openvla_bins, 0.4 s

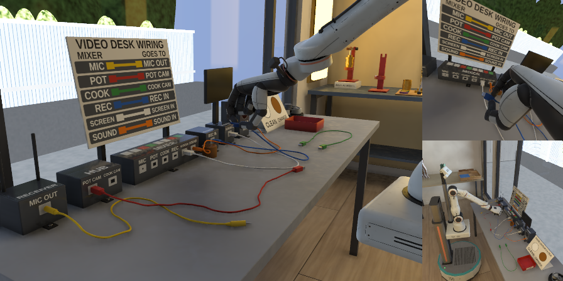R 77 -38 1076, -34 91 22, -60 -39 70, 2, tips 24 49 154, 26 81 157, 9 64 89, -14 61 79, -31 60 72. Base. Camera 372, 0 -97 -25

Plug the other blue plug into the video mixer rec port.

120 134 126 127 128 127 0 128 128 128 128 128 128 128 128 128 128 128 128 128 128 128 128 128 128
